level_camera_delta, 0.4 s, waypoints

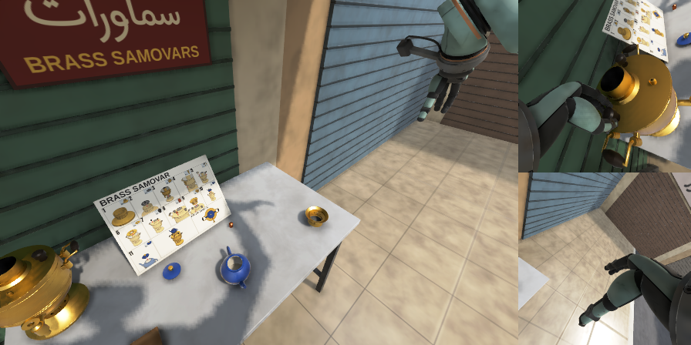R 386 165 452, 0 100 0, 81 -1 59, 81, tips 13 -10 103, 18 89 104, 3 90 105. L -668 498 219, 0 100 -1, -1 -1 -100, 18, tips 13 -24 104, 20 -54 105, 5 -55 106. Base. Camera 743, 0 60 80, 100 -1 0

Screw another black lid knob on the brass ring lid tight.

R500500500500500501500t500500500 L502500500500535499486t499487496i499506499m500508497 B500500500
